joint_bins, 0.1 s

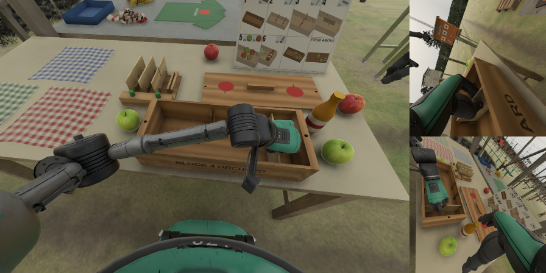R joints 77 109 -53 117 122 -69 -31, 378 -385 255, 1 0 -100, 75 66 1, 96, tips 15 -12 123, 21 106 124, 4 106 125, -13 107 122, -28 104 102. L joints 56 14 -73 114 35 -62 -12, 368 -180 58, 42 -12 -90, 6 99 -11, 0, tips 15 -40 123, 23 -53 125, 6 -54 125, -10 -43 56, -22 -42 50. Torso joints 233. Base. Head 3 49. Camera 135 4 452, 55 3 -83, 5 -100 -1

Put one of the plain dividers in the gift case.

128 128 128 128 128 128 128 255 128 128 128 128 128 128 128 128 128 128 128 128 128 128 128 128 128 128 127 129 127 128 0 127 134 130 129 125 129 128 125 129 128 128 128 128 128 128 128 128 128 128 128 128
